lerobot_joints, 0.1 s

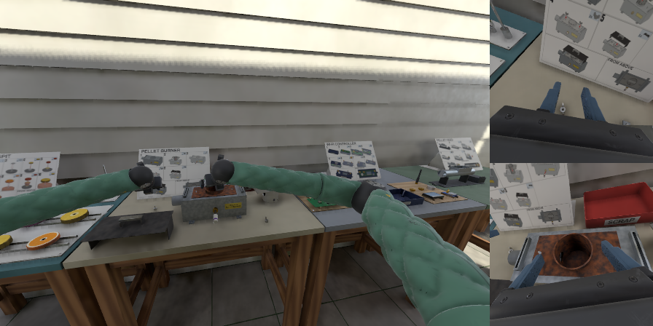R joints 87 34 -81 109 -139 74 68, 877 -12 160, 79 16 -59, 19 -98 0, 110. L joints 91 49 -89 99 -137 67 69, 978 299 116, 77 13 -62, 17 -99 0, 40. Torso joints 571. Base. Camera 156 -16 495, 93 -18 -31, -19 -98 0
{"right_j1.pos": 87.0, "right_j2.pos": 34.0, "right_j3.pos": -80.8, "right_j4.pos": 109.4, "right_j5.pos": -139.0, "right_j6.pos": 74.3, "right_j7.pos": 67.8, "right_grip.pos": 100, "left_j1.pos": 90.6, "left_j2.pos": 49.0, "left_j3.pos": -89.4, "left_j4.pos": 98.6, "left_j5.pos": -137.2, "left_j6.pos": 66.6, "left_j7.pos": 69.2, "left_grip.pos": 36, "t1.pos": 570.9, "forward.pos": 0.0, "left.pos": 0.0, "turn_left.pos": 0.0}

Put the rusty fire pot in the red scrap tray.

{"right_j1.pos": 85.7, "right_j2.pos": 33.4, "right_j3.pos": -81.2, "right_j4.pos": 107.7, "right_j5.pos": -140.5, "right_j6.pos": 72.8, "right_j7.pos": 67.5, "right_grip.pos": 100, "left_j1.pos": 90.6, "left_j2.pos": 49.0, "left_j3.pos": -89.4, "left_j4.pos": 98.6, "left_j5.pos": -137.2, "left_j6.pos": 66.6, "left_j7.pos": 69.2, "left_grip.pos": 36, "t1.pos": 571.0, "forward.pos": 0.1, "left.pos": 0.0, "turn_left.pos": 0.0}
